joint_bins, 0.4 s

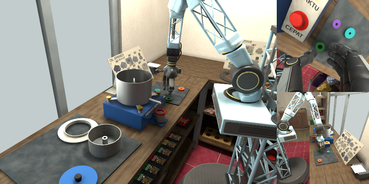R joints 6 35 -42 131 50 29 -11, 421 -324 87, 1 -2 -100, 24 -97 2, 34, tips 0 -31 176, 30 26 178, 0 26 178, -30 26 178. Torso joints 478. Base. Camera 376 1022 755, 17 -87 -46, -98 -20 1

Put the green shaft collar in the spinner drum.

135 130 141 133 139 116 115 57 128 127 128 128 130 128 128 131 128 128 131 128 128 128 128 128
